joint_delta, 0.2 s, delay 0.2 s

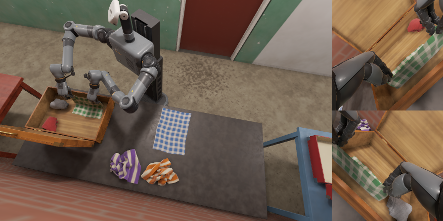R joints 36 81 -43 121 74 -48 12, 555 -223 915, 0 1 -100, 78 63 1, 0, tips 16 38 123, 24 50 125, 6 52 126, -13 48 121. L joints 80 33 -86 123 48 -101 125, 460 -52 913, -1 0 -100, -95 -32 1, 0, tips 13 -41 123, 24 -49 124, 6 -52 125, -13 -47 121. Torso joints 618. Base. Camera 562 687 1999, -32 -22 -92, -62 78 3

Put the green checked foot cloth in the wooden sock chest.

R457526499522483537503500t507541477i498473486m500486492r500501501 L486471478499479492529500t511460476i498525486m500515492r500500500
